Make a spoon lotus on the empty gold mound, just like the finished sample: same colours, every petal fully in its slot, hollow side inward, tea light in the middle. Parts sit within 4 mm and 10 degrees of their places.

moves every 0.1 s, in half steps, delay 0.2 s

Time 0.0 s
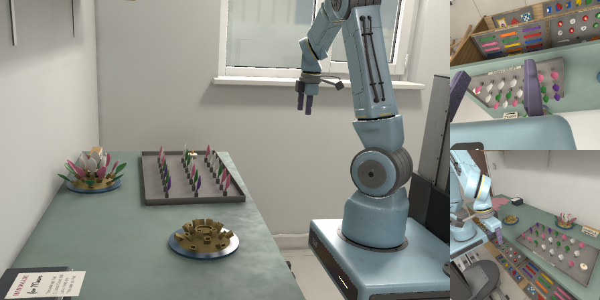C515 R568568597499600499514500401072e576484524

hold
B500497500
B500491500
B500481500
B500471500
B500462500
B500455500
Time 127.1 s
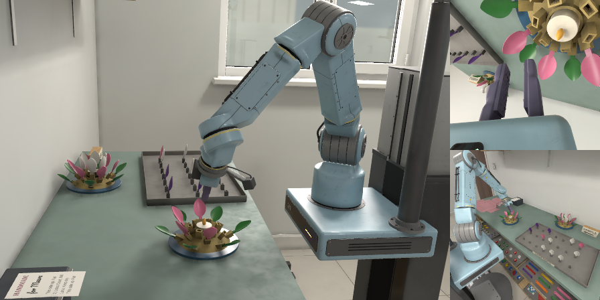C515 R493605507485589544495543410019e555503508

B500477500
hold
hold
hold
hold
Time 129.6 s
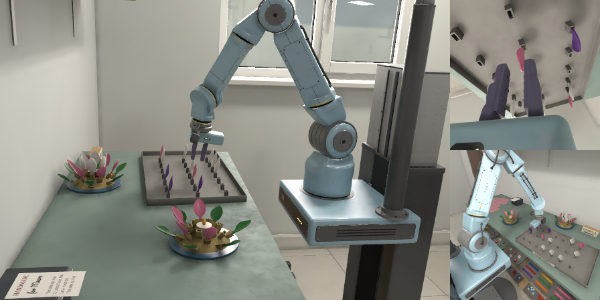C515 R480608592484599503401484497019e534493568

R495510518
hold
hold
hold
hold
R502512499
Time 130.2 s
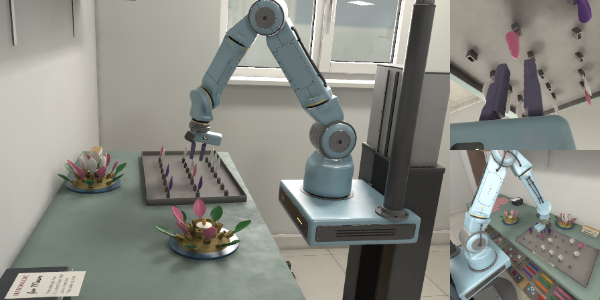C515 R479610598484599501401484503019e531495573

R502526499
R500532500
R498530501
R500526500
R500520500
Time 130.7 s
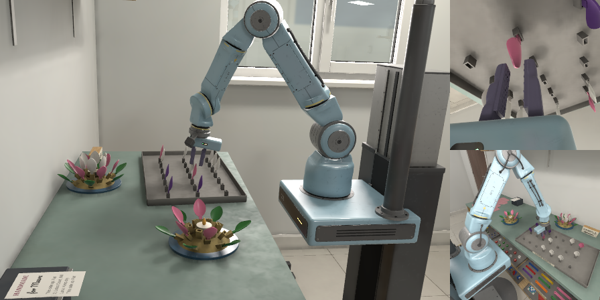C515 R479616598484599501401484503019e527497575

R499514498
R500510500
R500506500
hold
hold
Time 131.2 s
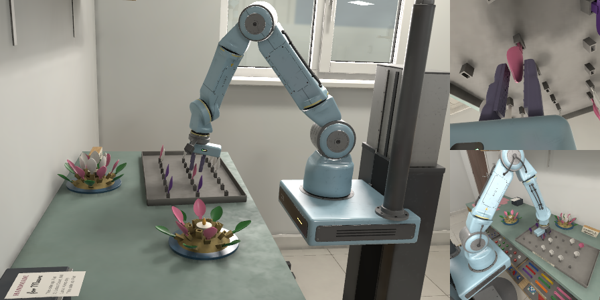C515 R479619598484599501401484503019e524499576

R500500500498500501481
hold
R501500502500500500500
hold
R502500499
hold
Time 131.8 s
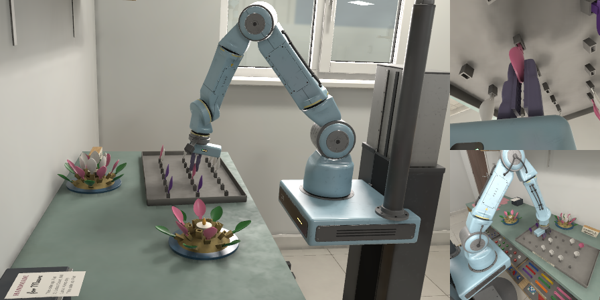C515 R479620598484599500401484503004e524499577

R500498500
R500496500
R500490500
R500478500
R500466500
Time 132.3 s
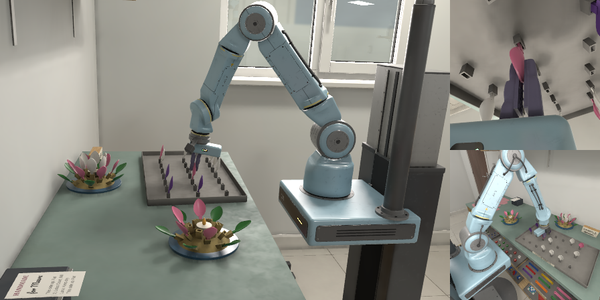C515 R479619597484599500401484503003e525499576

R500468500
R500478500
R498488501
hold
hold
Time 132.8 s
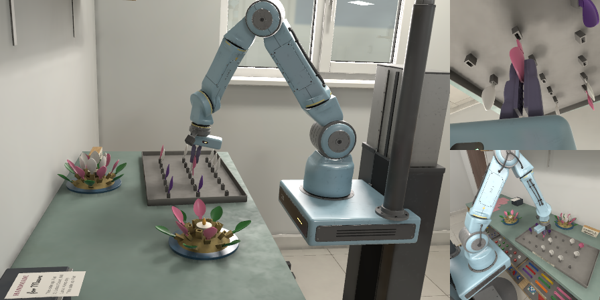C515 R479612598484599500401484503003e529496574

hold
R503484495500498500500
R504468486503494501500
R511454463505480503500
R518450438508464504500
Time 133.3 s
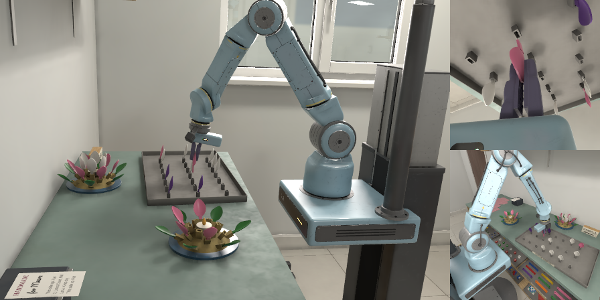C515 R480608596483599501401483501003e532494572

R525456420510450505500
R526468412515440506500
R529478407516436505500
R532482403516434505500
R530488404518436505500
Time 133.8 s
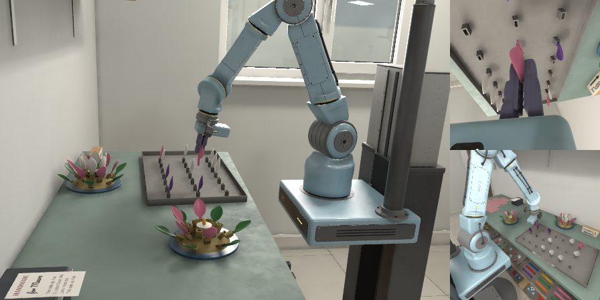C515 R485598578479598502411481459003e546487566

R530492404519438506500
R531494402521436506500
R532494403520436504500
R532498403522436503500
R532502405523438505500
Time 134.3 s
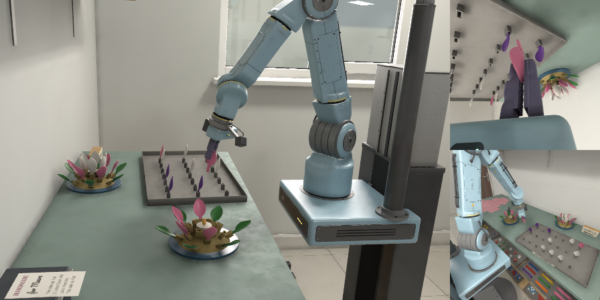C515 R495595549471596505458492410003e561484556

R536504402523436505500
R534506403524438503500
R534508405526440502500
R534512405527438504500
R533514407527438504500
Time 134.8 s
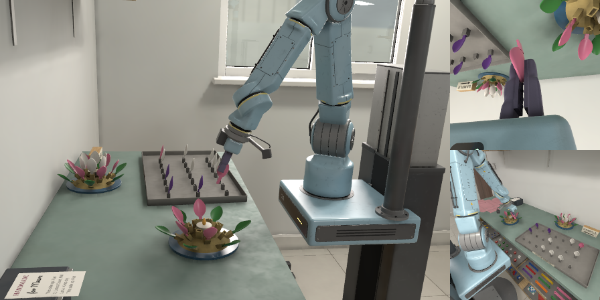C515 R503596525465593507510511401003e567485546

R533516407528438503500
R533520407530440503500
R532526410530442501500
R525534416525452500500
R520538424519464500500
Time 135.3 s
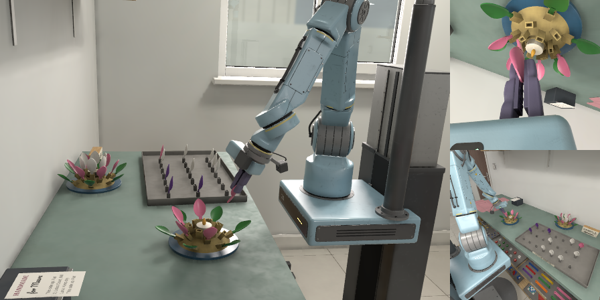C515 R513602498457590509564538433003e573492527

R507538451511480501500
R495532478504492501500
R494518494
hold
hold
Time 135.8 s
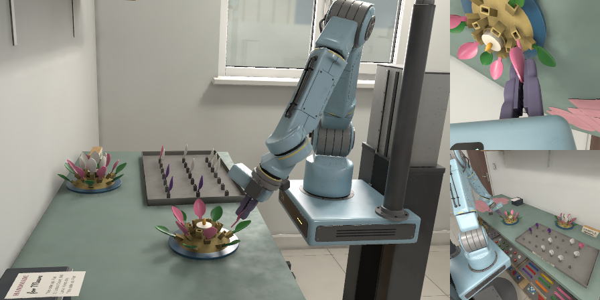C515 R515610486455589510575544450003e572499516

hold
hold
R490508503500498500500
R481516506
R479522507
R483520506
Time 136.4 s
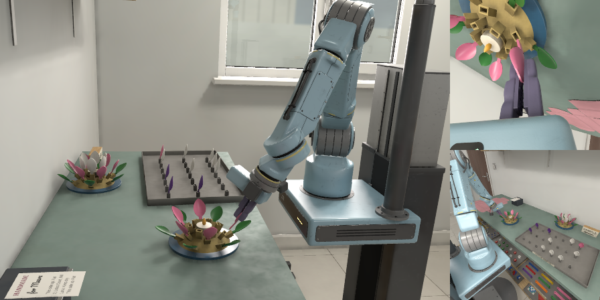C515 R513612487455589510575544451003e571500514

R487518504
R489514506
R491512505
R494508502
R496504501
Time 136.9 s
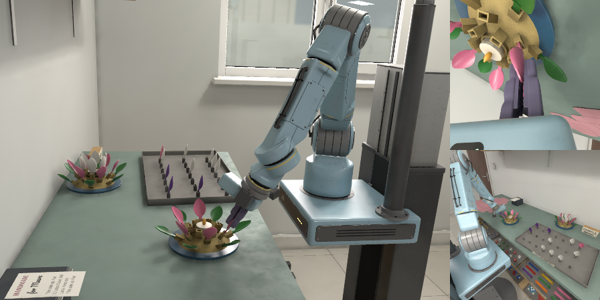C515 R509617488455589509575544451003e568504511

hold
hold
R500500500
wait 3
R500500500500500500513
hold
hold
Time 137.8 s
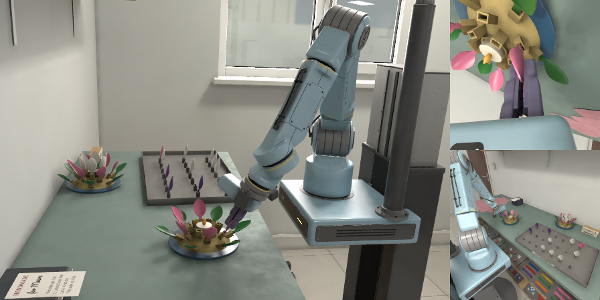C515 R509617488455589509575544451003e568504511

hold
R501500497
R509496495
R518486492
R525464492
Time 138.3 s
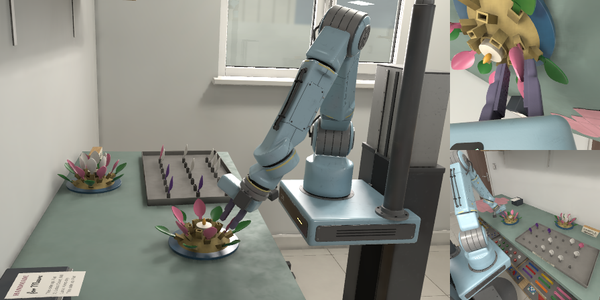C515 R510617488455589509575544451019e569503511

R525452498
R514456512498502501500
R500466534496508501500
R482476562490520501500
R470484581480534502522
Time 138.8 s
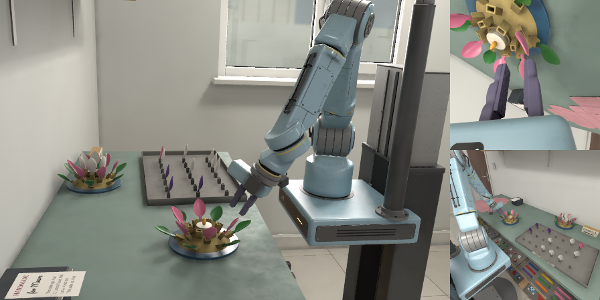C515 R514606490455589509574543448019e573496520

R461488588472548503500
R460490584470556504500
R458492583468560504500
R458494583466562505500
R457496581468560504500
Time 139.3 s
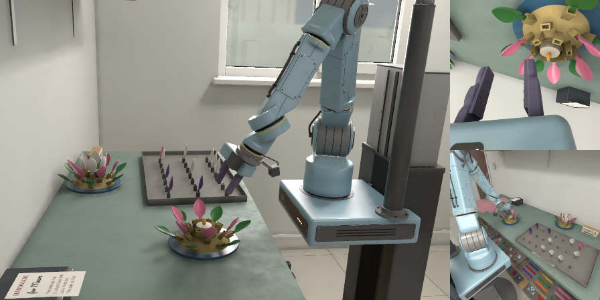C515 R504603513455589507540527412041e570491529

R456494584467560502500
R455494588467560502500
R456496586469558502500
R461498580471556501500
R464498577471552501500
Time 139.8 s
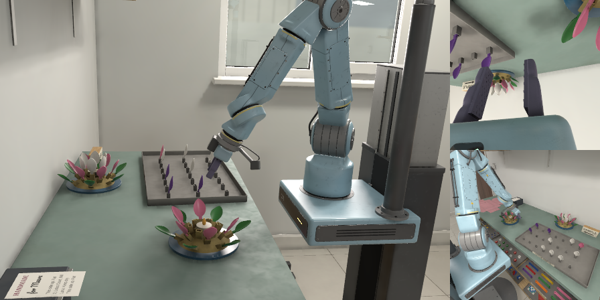C515 R492602535456590504485497401041e560488540

R467496572475546502500
R469498567477542501500
R472498562479540500500
R472498562479540500500
R474500561479540500500
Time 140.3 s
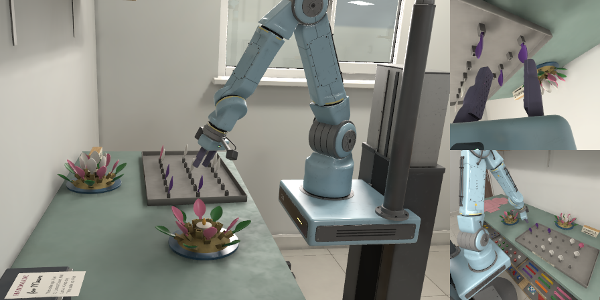C515 R483601555457590502445475421041e550487556

R474500563479538500500
R473500566479540499500e478504555
R472502570479542499500e477506554
R467502578475550500500e474508561
R463504594468558500500e475510571
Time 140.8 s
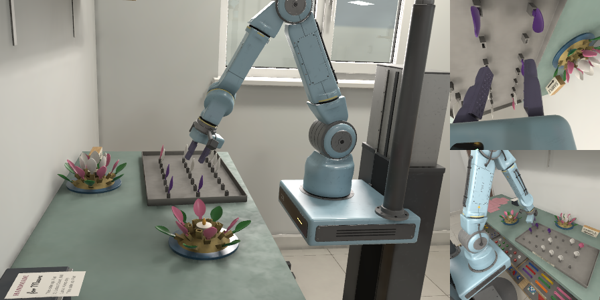C515 R476601570458591500421463451041e544488570

R466504595468560498500e476514569
R466504597468560498500e477516564
R467506599468560498500e474518557
R469506598470562497500e474522549
R469506598470562497500e471524541
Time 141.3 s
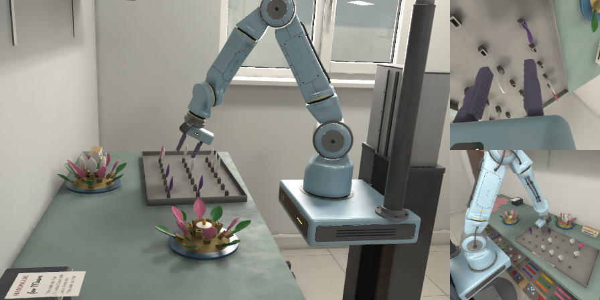C515 R466602597459591497410459513041e537492588

R471508598470562497500
R472510595470560497500
R472510595470560497500
R474512595469562495500
R474512595469562495500
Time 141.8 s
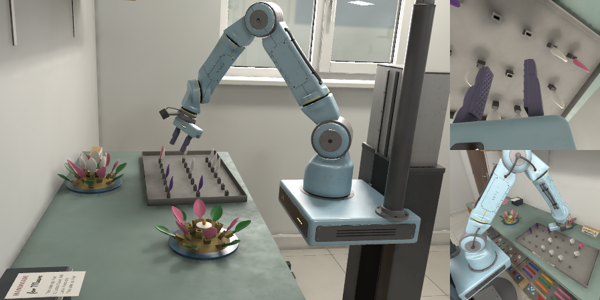C515 R458604623459591494434475570041e528499597

R473514597471560495500
R470514596478548497500
R469514592484536497500
R475514571491520499500
R480514542496508499500
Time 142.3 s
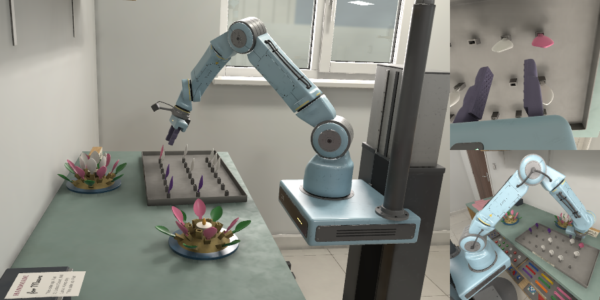C515 R450608649460591492476498597041e516513607

R489508518
R497502505
hold
hold
R495516497501500504500
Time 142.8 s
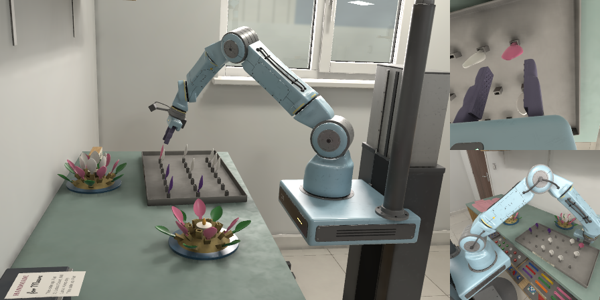C515 R448610655460591491479500598041e514517610

R490534495
R490540495501500502500
R491536497501500502500
R493532498
R494526496
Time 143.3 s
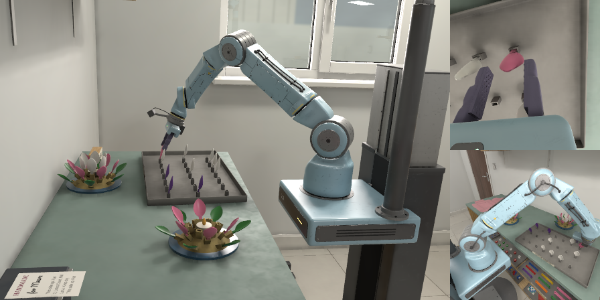C515 R445618654458591492479499598041e511521612

R498516492
R498508492
R498502494
hold
hold
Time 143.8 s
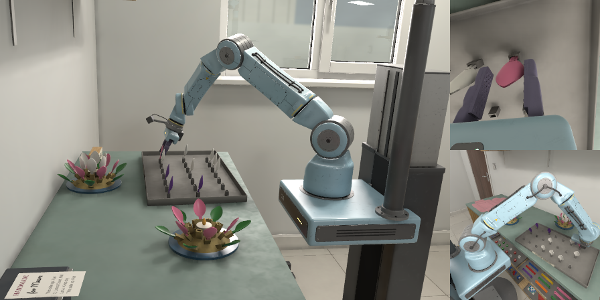C515 R445622653458590492479499598041e510523612

R500500500500500500483
hold
hold
hold
hold
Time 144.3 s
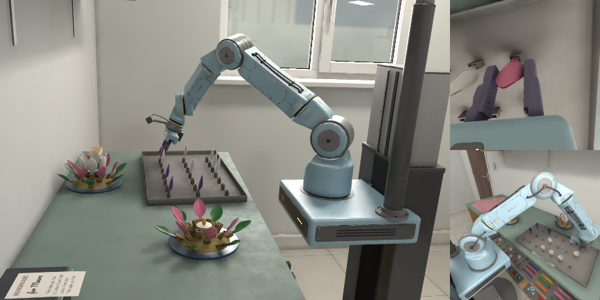C515 R445622653458590492479499598031e510523612

hold
R501500502500500500490
R498496501502500493500
R497490499504500486500
R497478497503500489500
R500466500
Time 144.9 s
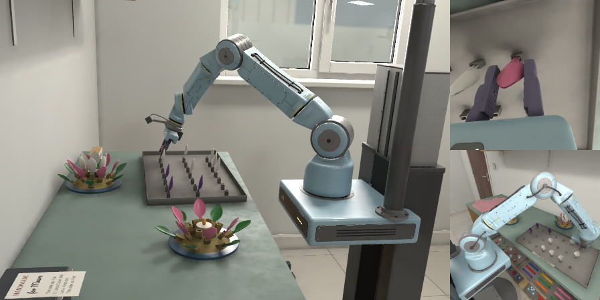C515 R444621653463593493479499598030e508523610

R501466502
R498476501
R499490498
R500496500
hold
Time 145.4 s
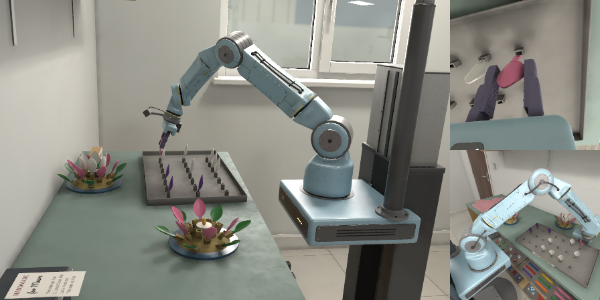C515 R444614652465593493479499598030e509521607

hold
R503484495500498500500
R506462487502494499500
R514440464506484500500
R523430440511468501500
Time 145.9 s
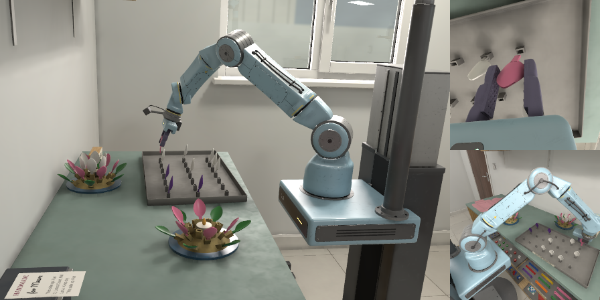C515 R445610651465593493477499597030e511518605

R532432422516450503500
R533444414520438502500e562432465
R535456407521434501500
R536462404522432503500
R537470402522432503500
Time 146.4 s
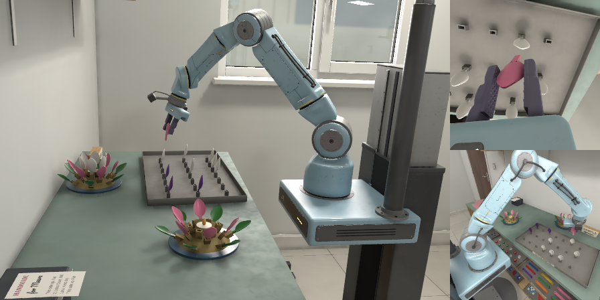C515 R453594631466594492436483575030e525500595

R541474400522432503500
R543480398522432503500
R543484398522432503500
R544488395522430503500
R544490397520432504500
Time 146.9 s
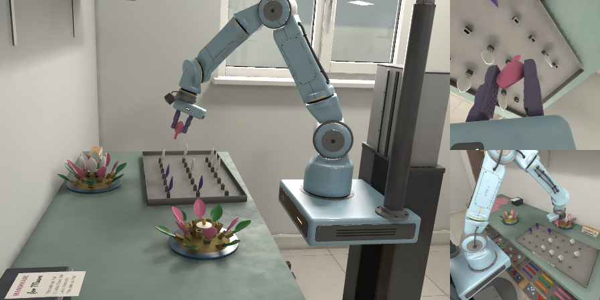C515 R464587603467594490406469516030e541489585

R547494399520434504500
R547496399521434506500
R549500398521432506500
R551504397520432504500
R551506397519432506500
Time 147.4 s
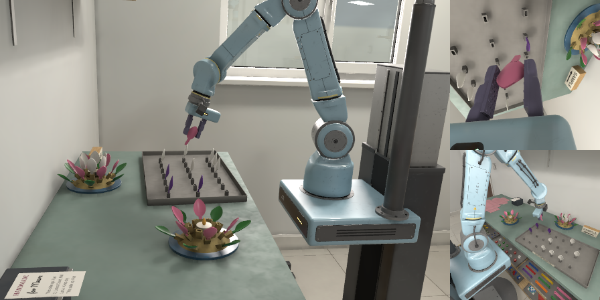C515 R477585575469594489419468451030e555483577

R551510399519430506500
R553512403519432506500
R551516404519432506500
R553520405519432506500
R552524407519432506500
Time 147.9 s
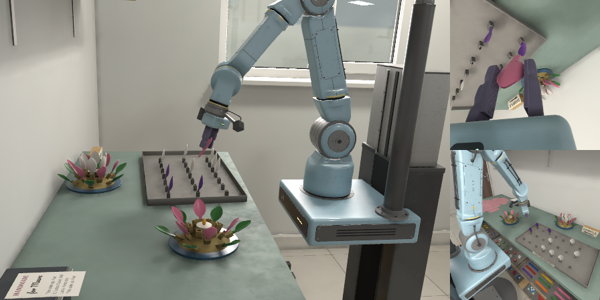C515 R490588551471595487463477410030e561482572

R552528407519432506500
R551530410517432507500
R549538412517432507500
R546546414518434509500
R538554416513446508500e473524429
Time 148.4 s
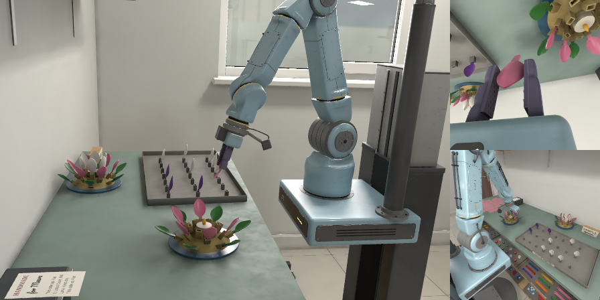C515 R506597523473595486535496406030e559483561

R532560424510460505500e470530421
R518554446505476503500
R504538467503490501500
R498520488
R497506497
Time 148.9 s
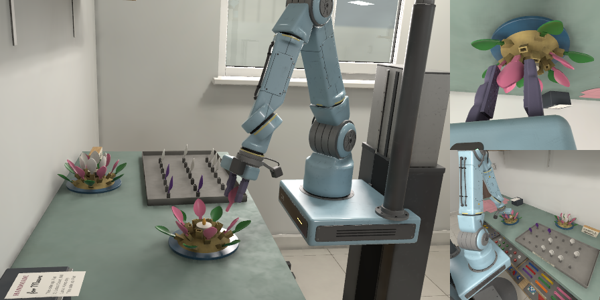C515 R513611506474595485563505422030e553490542

hold
hold
R491508497
R482516491
R479522488
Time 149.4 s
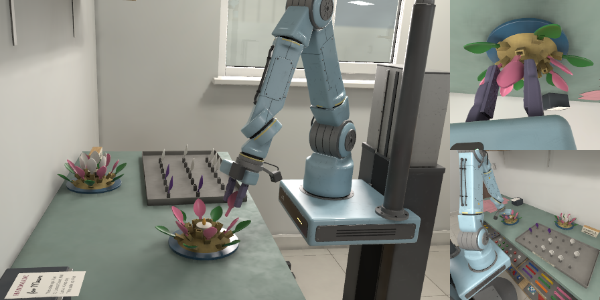C515 R512612506474595485563505422030e552491540

R484522490
R489520491
R491516492
R494510494
R494508496
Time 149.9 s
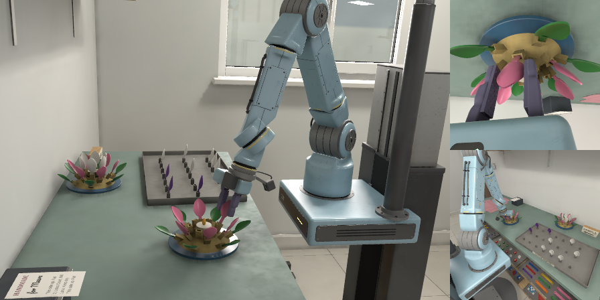C515 R508617503474595485563505422030e549495534

hold
hold
R499502498499500498511
hold
hold
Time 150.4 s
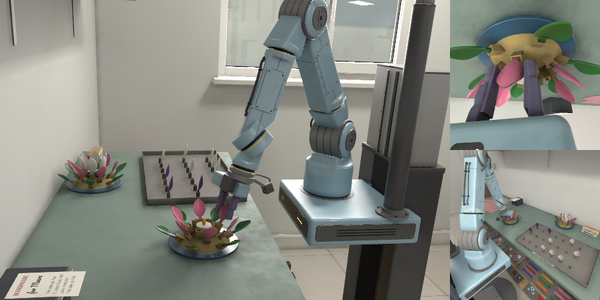C515 R507618502474595485563505422030e547496533

R500500500
R501498502
R504490501
R510478499
R513460502
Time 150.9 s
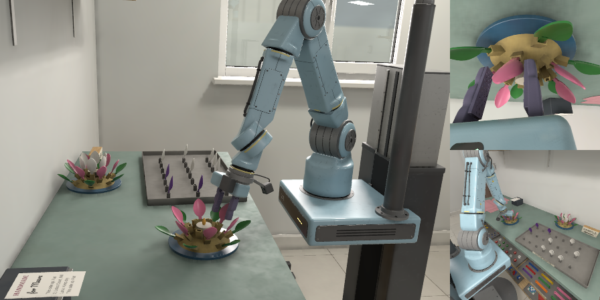C515 R507618502475596485563505422041e547496533

R514446510
R507448527500504500500
R498460545497512499500
R486474568494530494500
R474484588490550489478
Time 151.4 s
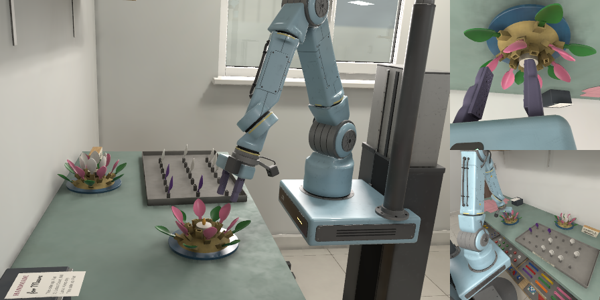C515 R510607506474595485561504421041e551489546

R468492597488560489500
R466496597488564489500
R465498600488566489500
R464500602488566489500
R466500602490566489500
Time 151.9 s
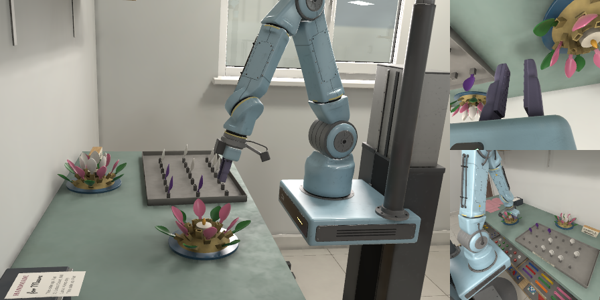C515 R501603533477597489508490401019e550485564

R465502600491566490500
R464504602491568492500
R464506604491568492500
R464506604491568492500
R464506604492566494500
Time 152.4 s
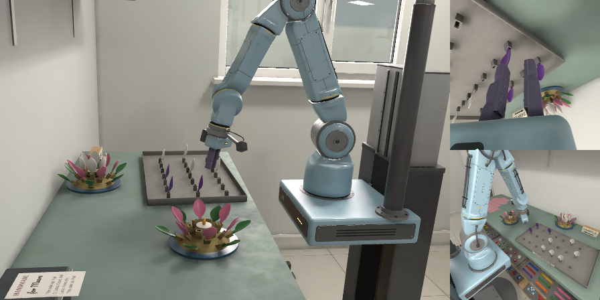C515 R492604561480598493446483417019e546486576

R466506603492566494500
R468508603492566494500
R467510605492568496500e472518536
R469510605494566496500e469520535
R470510602494558496500
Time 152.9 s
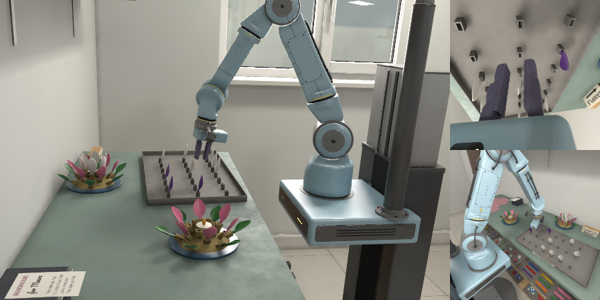C515 R482606590482598497407482468019e540490585

R472512589495544497500
R478516568498526501500
R486516542500512500500
R494508519
hold
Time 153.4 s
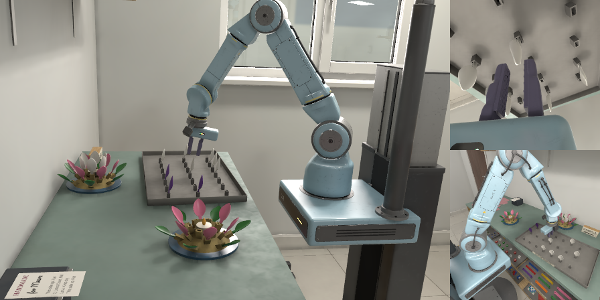C515 R475610611484599500401484503019e532496594

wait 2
R500500500
R500502500
R503514503
R506524504503500501500
R506530504
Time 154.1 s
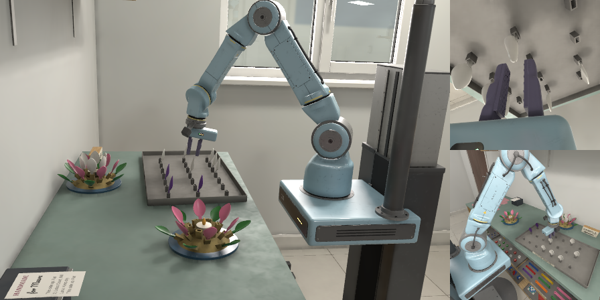C515 R475610611484599500401484503019e531496594

R503528501
R501526502
R498520501
R500516500
R500510500
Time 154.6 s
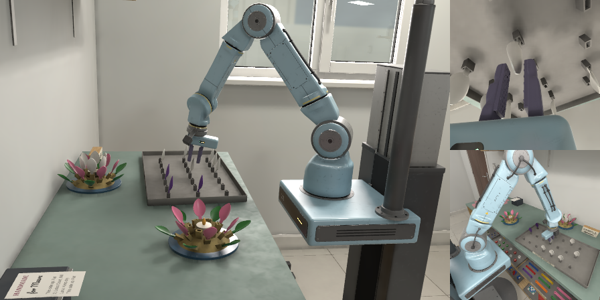C515 R476618612484599501401484503019e527500596

hold
hold
R500500500500500500481
hold
hold
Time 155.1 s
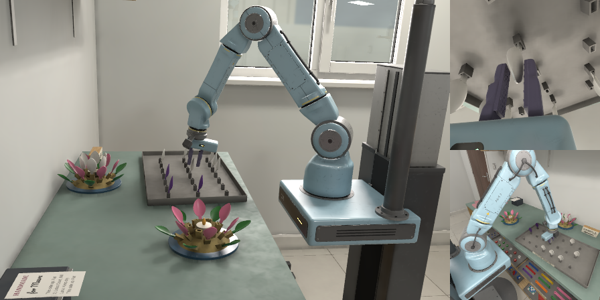C515 R476619612484599501401484503019e526500597

hold
hold
hold
hold
R500498500
